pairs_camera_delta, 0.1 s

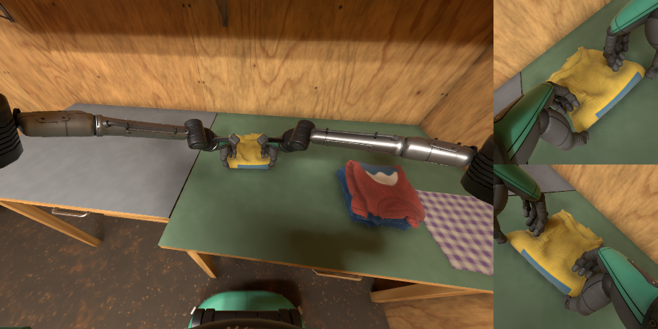R 78 -14 637, -15 70 70, -24 -71 66, 45, tips 15 17 124, 21 77 125, 4 77 125, -13 78 121, -28 79 109. L -64 -16 640, 15 70 69, -28 70 -65, 46, tips 15 -16 125, 21 -77 126, 4 -77 125, -13 -78 122, -28 -79 109. Base. Head 0 40. Camera 1293, 0 -68 -74

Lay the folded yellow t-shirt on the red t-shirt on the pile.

R: position x=+0 y=+0 z=+0 thumb thumb_x=+0 thumb_y=+0 thumb_z=+0 little little_x=+0 little_y=+0 little_z=+0 | L: position x=+0 y=+1 z=+1 grip=+1 thumb thumb_x=+0 thumb_y=+0 thumb_z=+0 index index_x=-1 index_y=+1 index_z=+0 middle middle_x=+0 middle_y=+0 middle_z=+0 little little_x=+0 little_y=+0 little_z=+0 | base forward=+0 left=+0 turn_left=+0.0
